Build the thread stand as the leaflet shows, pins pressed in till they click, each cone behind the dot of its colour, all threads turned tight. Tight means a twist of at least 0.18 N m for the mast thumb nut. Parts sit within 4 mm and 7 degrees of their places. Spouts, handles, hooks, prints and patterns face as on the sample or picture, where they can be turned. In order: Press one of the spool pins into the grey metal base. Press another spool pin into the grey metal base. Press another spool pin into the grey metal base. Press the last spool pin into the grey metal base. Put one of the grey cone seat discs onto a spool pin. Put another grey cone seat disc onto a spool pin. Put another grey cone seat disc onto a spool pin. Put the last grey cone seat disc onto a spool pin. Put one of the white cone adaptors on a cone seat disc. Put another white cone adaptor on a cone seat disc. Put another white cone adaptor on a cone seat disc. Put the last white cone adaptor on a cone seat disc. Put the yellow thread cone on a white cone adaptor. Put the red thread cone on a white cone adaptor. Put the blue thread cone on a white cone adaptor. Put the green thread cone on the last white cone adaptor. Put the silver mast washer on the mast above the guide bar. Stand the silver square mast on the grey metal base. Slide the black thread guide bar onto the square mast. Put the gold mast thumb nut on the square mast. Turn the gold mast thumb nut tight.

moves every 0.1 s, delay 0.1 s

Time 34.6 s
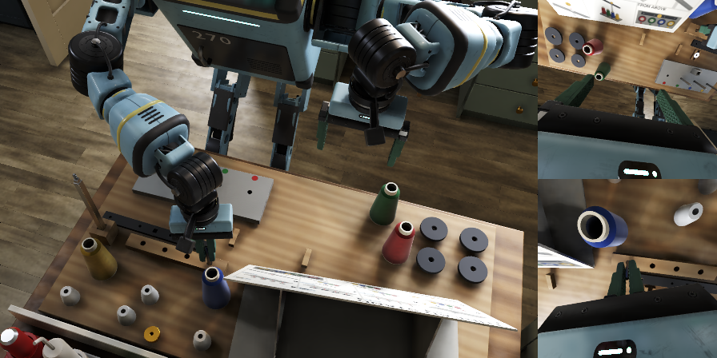C555 R477729358501598482400500497007e427664426 L543671377500600500405500531110e608640414

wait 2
R500492501
R501485502
R504481509
R509482520
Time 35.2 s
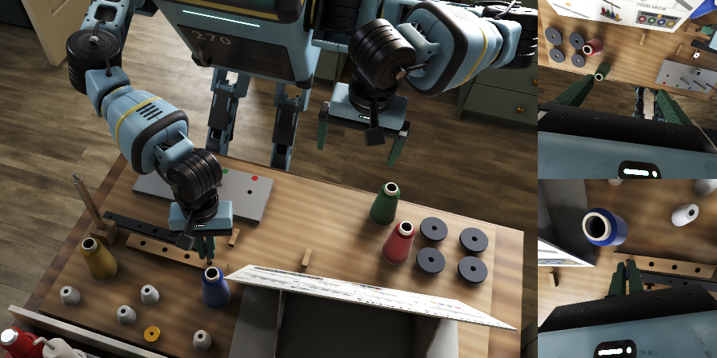C555 R477725358501598482400500497007e425660426 L543671376500600500405500531110e608640414

R513487531e488483502
R517494540e488483503
R519497544e492487502
R519498544e495489502
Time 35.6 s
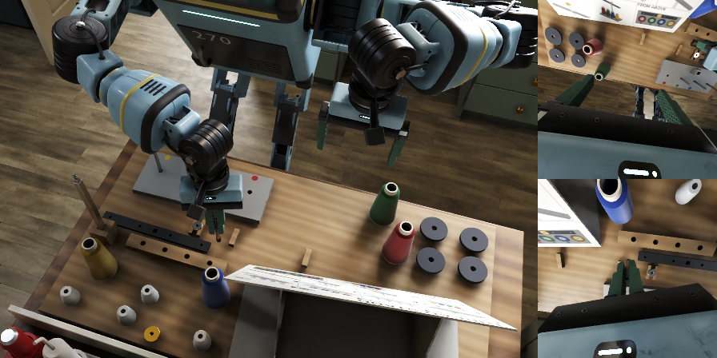C555 R484720373501598482400500497007e420653427 L543671377500600500405500531110e608640414

R520498544
R520498543
R518500540
R515501536e506492501
